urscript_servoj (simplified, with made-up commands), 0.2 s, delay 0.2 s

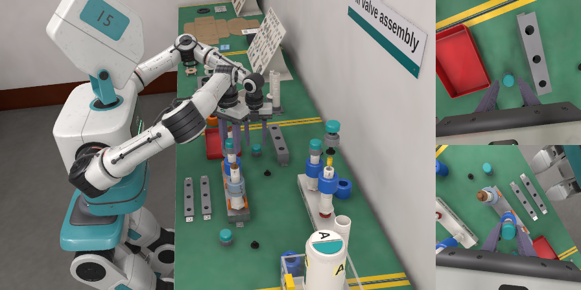R joints 122 9 -106 86 -58 83 24, 431 6 207, 0 0 -100, -72 69 0, 39. L joints 109 33 -123 82 110 -71 121, 539 227 61, 0 0 -100, 99 -16 0, 52. Torso joints 289. Base. Camera 393 -1103 994, 0 82 -57, 99 -5 -8
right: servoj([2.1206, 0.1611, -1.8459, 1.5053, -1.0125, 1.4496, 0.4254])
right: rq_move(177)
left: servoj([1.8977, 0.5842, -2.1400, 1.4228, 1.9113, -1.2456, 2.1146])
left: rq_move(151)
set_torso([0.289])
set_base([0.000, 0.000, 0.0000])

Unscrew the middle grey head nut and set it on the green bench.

right: servoj([2.0204, 0.1811, -1.7188, 1.5043, -1.1253, 1.5430, -0.4064])
right: rq_move(193)
left: servoj([1.8961, 0.5837, -2.1406, 1.4222, 1.9107, -1.2444, 2.1146])
set_base([0.000, 0.000, 0.0004])
